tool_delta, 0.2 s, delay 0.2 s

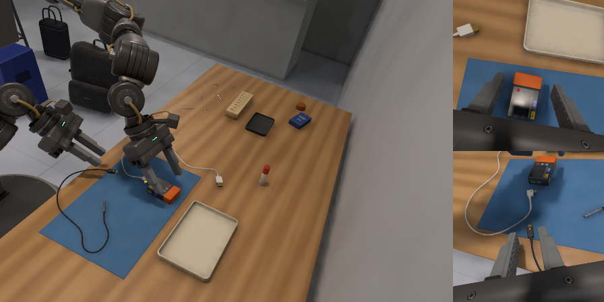R -216 573 599, 78 63 1, 0 0 -100, 28. L -39 569 548, 52 81 -28, -47 0 -88, 65. Camera 1425, 11 64 76, 98 -18 0

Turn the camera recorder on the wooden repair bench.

R495498519498500501500 L496500519500500500500
